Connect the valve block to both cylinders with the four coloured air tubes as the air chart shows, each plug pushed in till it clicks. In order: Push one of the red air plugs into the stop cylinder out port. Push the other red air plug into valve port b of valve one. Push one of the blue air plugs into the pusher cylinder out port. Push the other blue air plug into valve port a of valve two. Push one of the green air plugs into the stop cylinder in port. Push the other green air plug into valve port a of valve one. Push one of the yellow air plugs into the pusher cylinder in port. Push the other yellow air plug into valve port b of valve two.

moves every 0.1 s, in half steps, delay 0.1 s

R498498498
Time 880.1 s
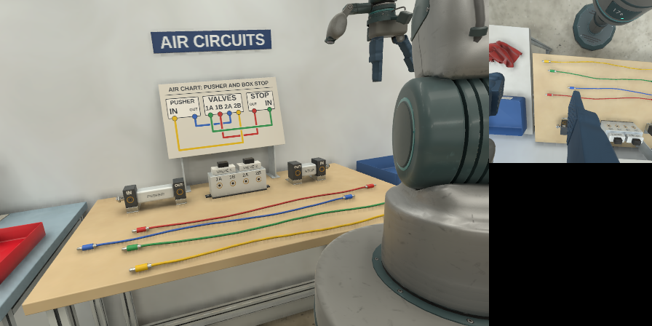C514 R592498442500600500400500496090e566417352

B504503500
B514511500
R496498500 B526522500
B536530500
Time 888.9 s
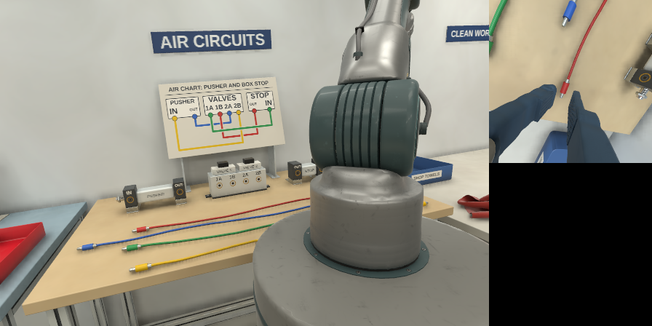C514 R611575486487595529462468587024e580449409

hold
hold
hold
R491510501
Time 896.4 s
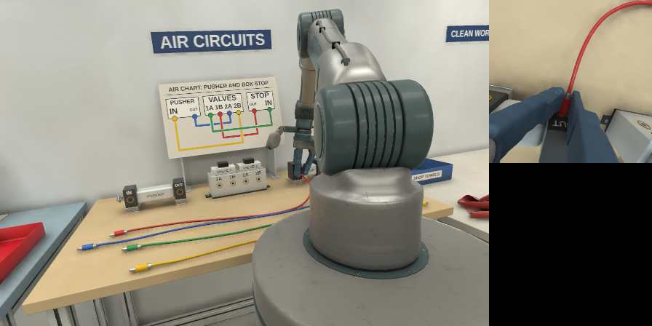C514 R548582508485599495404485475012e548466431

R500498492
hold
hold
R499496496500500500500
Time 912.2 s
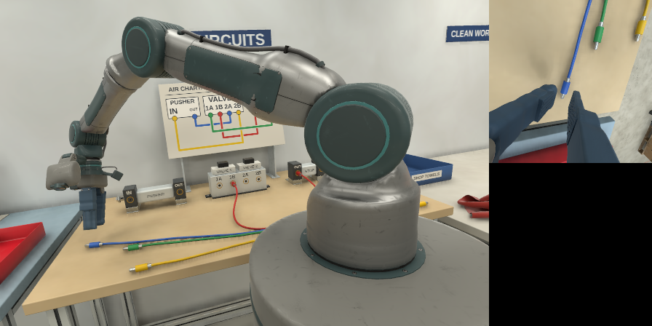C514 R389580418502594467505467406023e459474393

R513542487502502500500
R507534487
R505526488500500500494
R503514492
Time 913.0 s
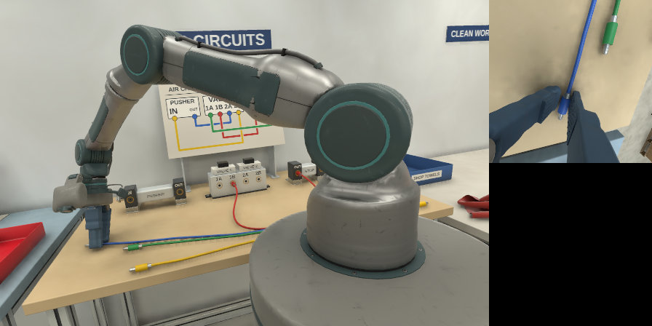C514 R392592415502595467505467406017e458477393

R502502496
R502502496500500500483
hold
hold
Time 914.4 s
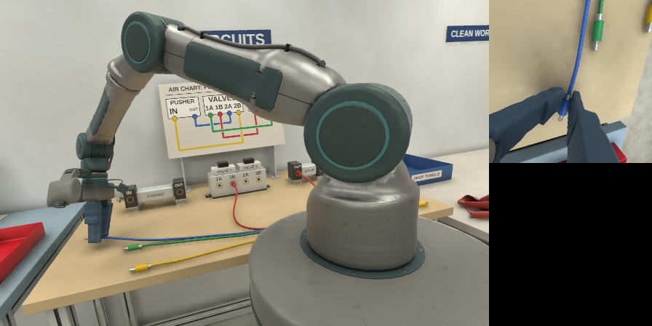C514 R392586416497595470490470405012e461470392

R558434563506552497500
R573460577505554496500
R582480582505554496500
R586494582506554495500
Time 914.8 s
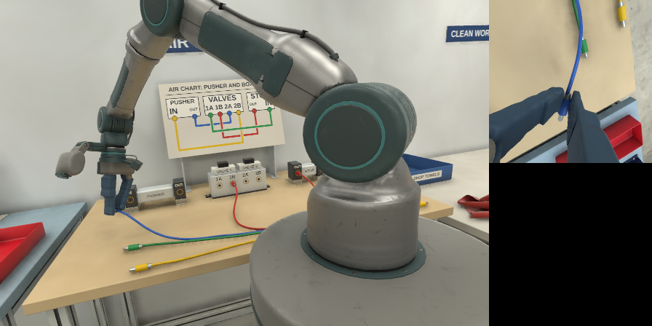C514 R402572427488597477455474415012e472455393

R587498585507554496500
R586498585506554495500
R584498586506554494500
R582504586504552493500
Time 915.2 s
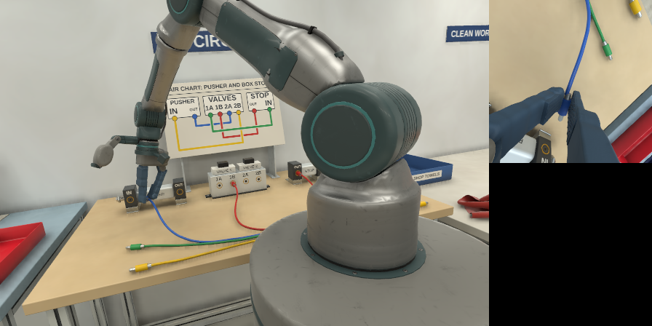C514 R420572445483598486425478438012e483450399

R576514587503550492500
R556528583504542493500
R536540571504532495500
R514538550503518497500
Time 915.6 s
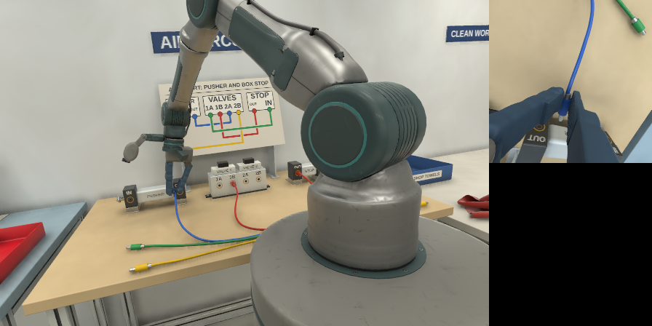C514 R434575463484598493407483468012e489452407

R501530530
R499516512
hold
hold
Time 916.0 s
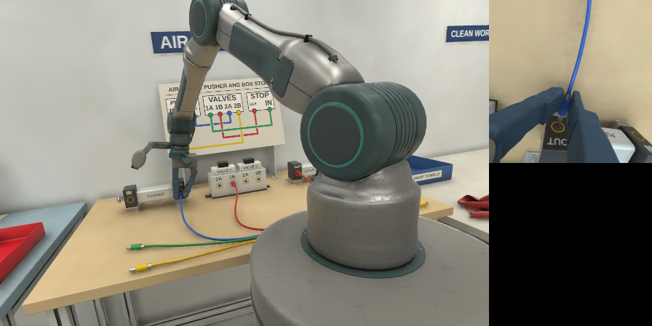C514 R436582471485599496404485475012e488459412

hold
R499496504
R495496509
R496496513
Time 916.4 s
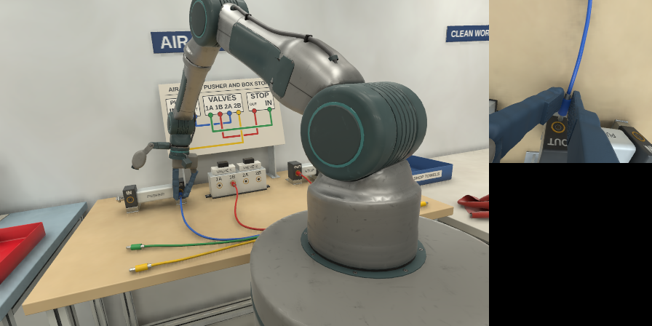C514 R436582471485599496404484475012e488459412

R496496513
R499496512
R499496512
R499496512
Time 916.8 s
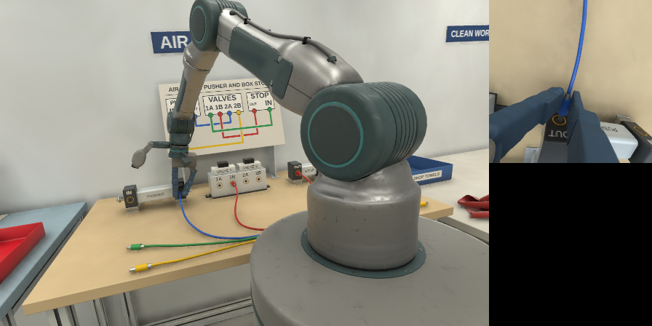C514 R435582474485599496404484475012e488461413

R496496515
R495496517
R496496515
R496496515
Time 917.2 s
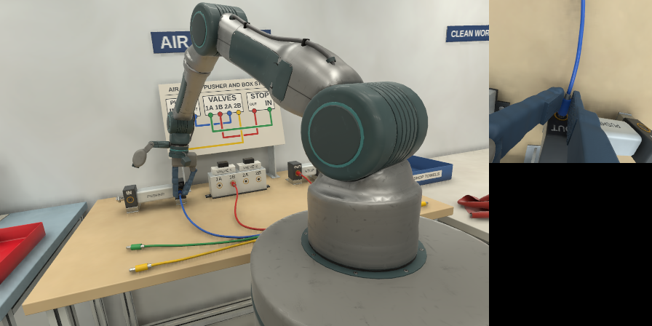C514 R434582476485599495404485475012e488463415

hold
R498496506
R501496496
R502496492
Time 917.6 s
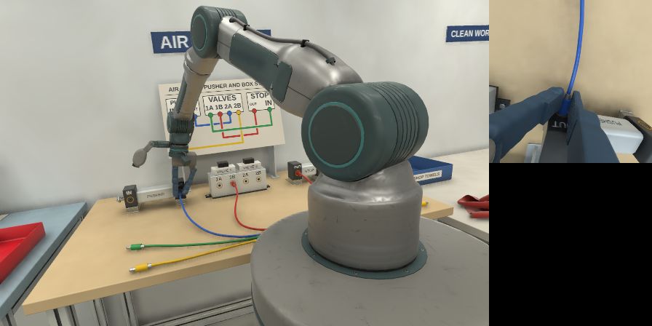C514 R434582478485599495404485475012e488464415

R503496490
hold
hold
R503496497500500500500
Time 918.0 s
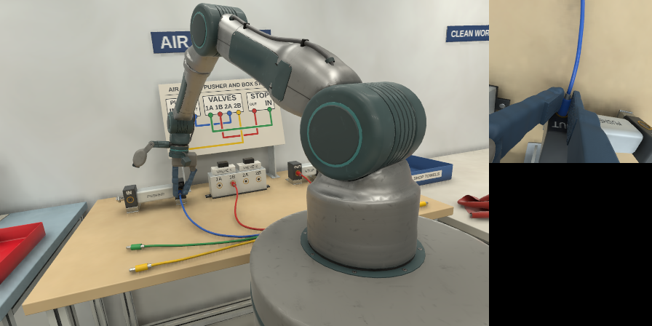C514 R434582478485599496404484475012e488463415

hold
hold
hold
R502496499
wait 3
R502496499500500500511
hold
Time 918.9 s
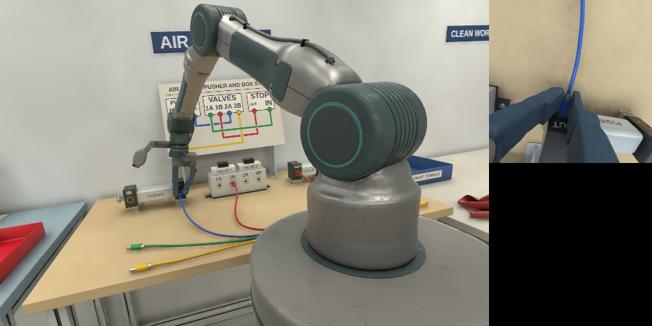C514 R434582478485599496404484475012e488463415

hold
hold
hold
R505482495
R510460493
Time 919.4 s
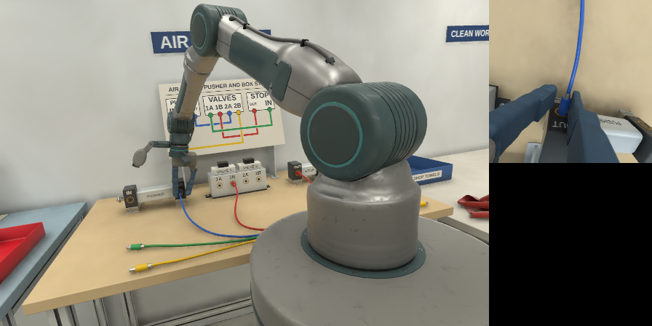C514 R434582478485599496404484475023e488463415

R536440489500506500500
R569432490499512502500
R602442490499522504500
R622460488499532504500
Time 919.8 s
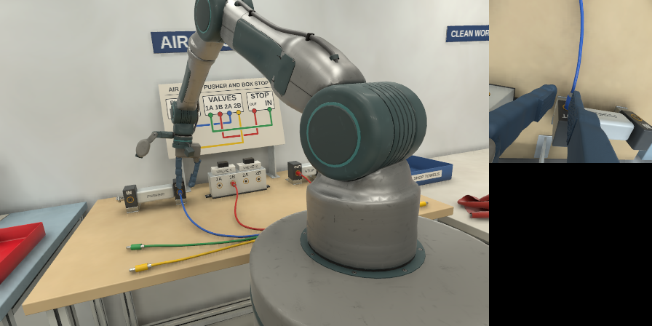C514 R441572476484599497404484479023e493454412

R632480483499540504500
R633492483499540504500
R635498483500540502500
R636500484500540502500
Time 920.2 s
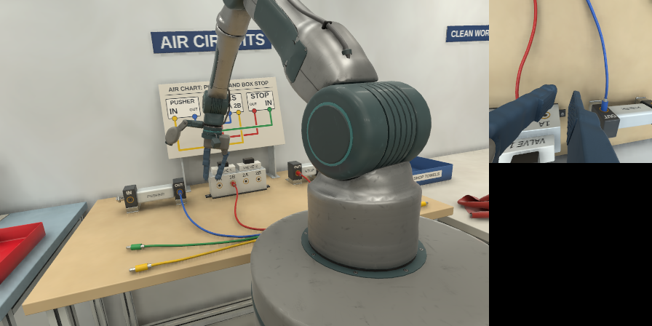C514 R466567474480598501402480504023e509441407

R637498482500540502500
R637498484500540502500
R636500484500540502500
R636500485501540504500
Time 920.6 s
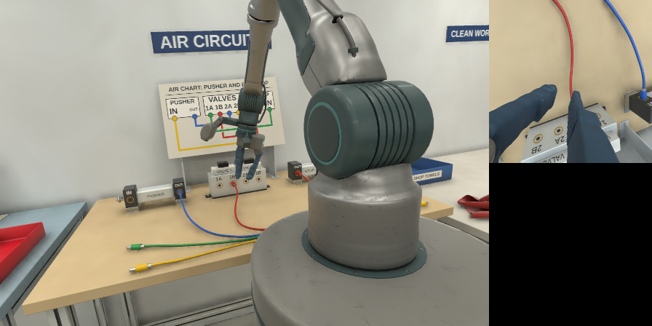C514 R494567470479597507408477531023e523434403

R636500485503540503500
R636500484503540501500
R635500483501538502500
R636500484501538502500
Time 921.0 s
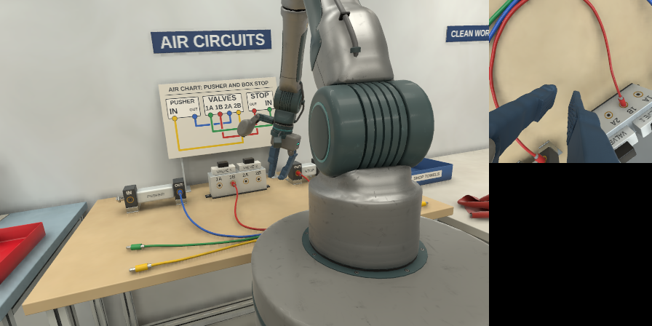C514 R522568467478596515421474556023e537430399

R637500485503540500500
R638502485503540500500
R637502483503540500500
R636504485503540500500
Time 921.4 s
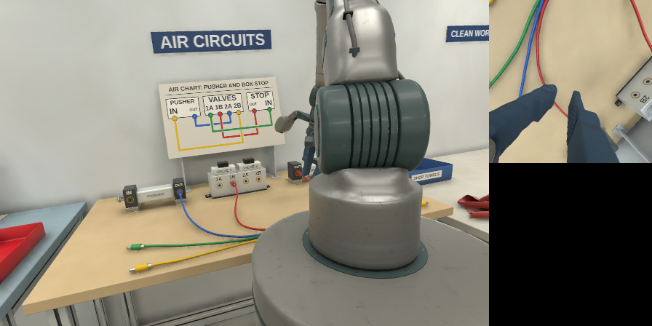C514 R550568464481596522440471575023e550428396

R630510489503540500500
R623518493504540500500
R594526498503534499500
R557532504503528497500
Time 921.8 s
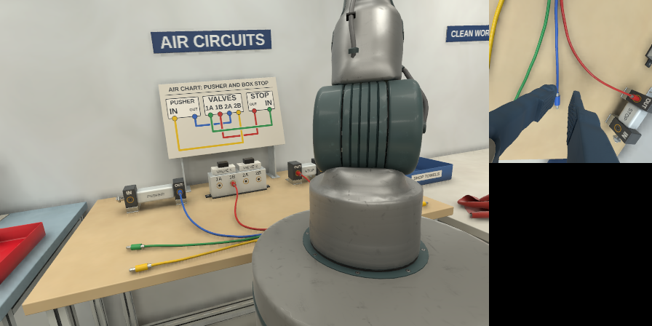C514 R576570462487595529464468588023e562430395

R523528507501518496500
R505514504
R499502502
hold
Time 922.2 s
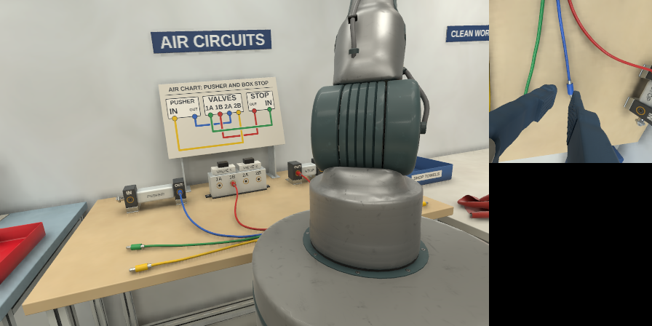C514 R584576463491595531476468592023e567433398

hold
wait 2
R494498500
hold
hold
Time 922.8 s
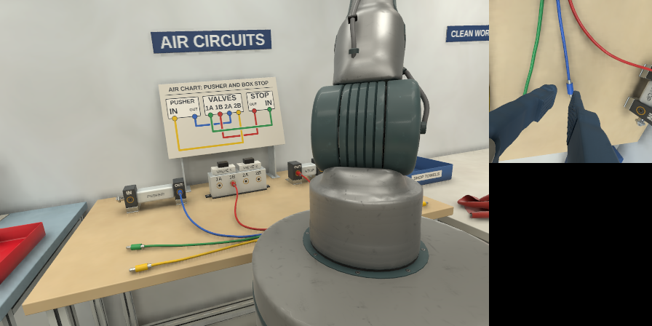C514 R584576463492595531476468592023e566434398

hold
R495510503502484501500
R493522510502468501500
R493536515500462500500
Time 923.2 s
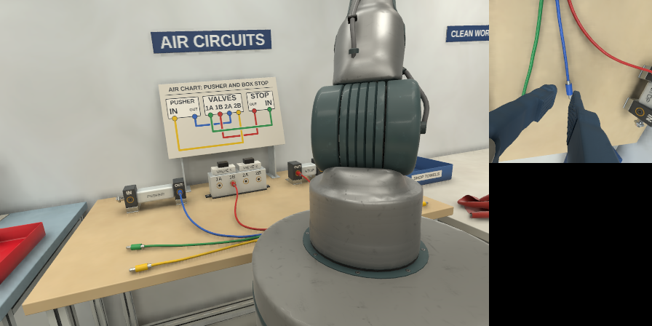C514 R584577463491594531473467590023e567434399

R491540516500462500500
R488542514500460500500
R490540513500464500500
R490534508500476500500
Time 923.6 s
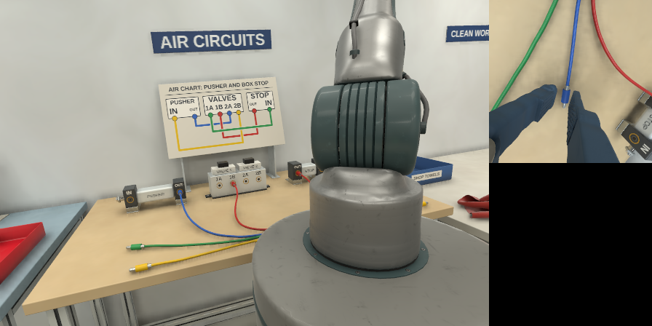C514 R582585467482595527449467579023e571442406

R492524504502492501494
R493514502
R497508500
R498504499
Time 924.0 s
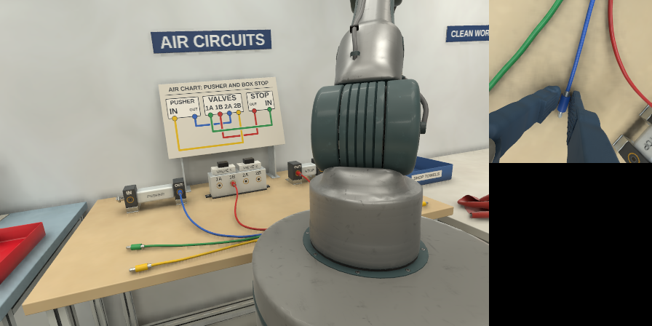C514 R581591468479594526441467574017e573447410

R498502499
R497502497
R498502499500500500483
hold
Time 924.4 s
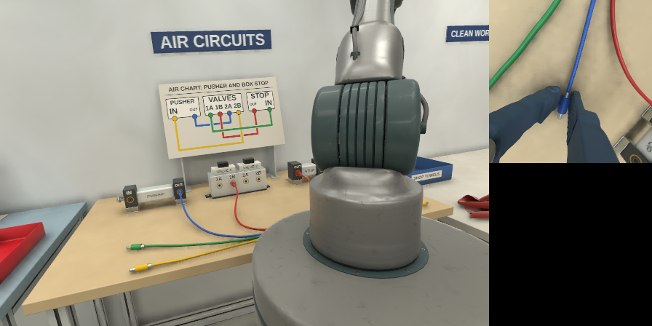C514 R581592469479594526441467574017e573447411

hold
hold
hold
hold
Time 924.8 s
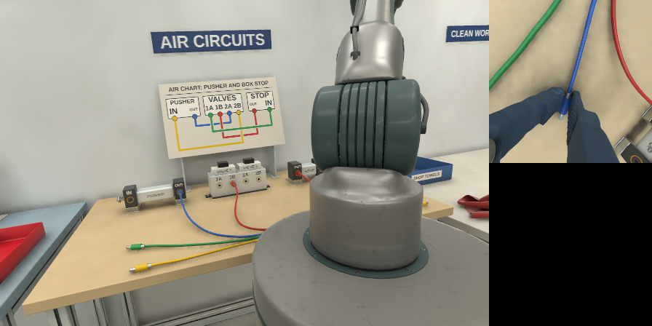C514 R581592469479594526441467574012e573448411

hold
hold
R497480497498492499500
R495456496498482499500
R486426495498472496500
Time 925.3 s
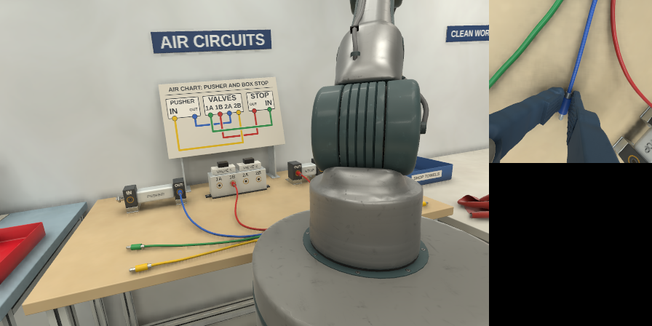C514 R581590469479595524438468572012e573447411

R470410496496464496500
R436418502495460494500
R407438509496460495500
R384466513497460495500
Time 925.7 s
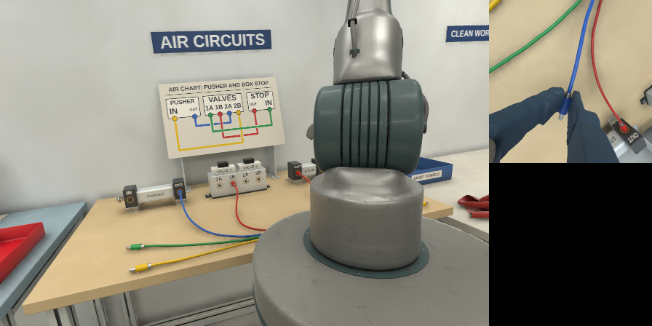C514 R572575469477596517421472555012e566438404

R377484514495460496500
R375496515498460496500
R376498514498460496500
R376498514499460496500
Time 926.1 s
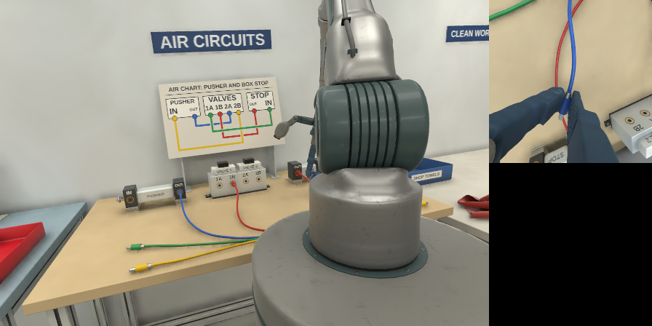C514 R548572472478597508408476531012e552436406

R376496515499460496500
R376498514499460496500
R377498515500460496500
R379502520502460496500
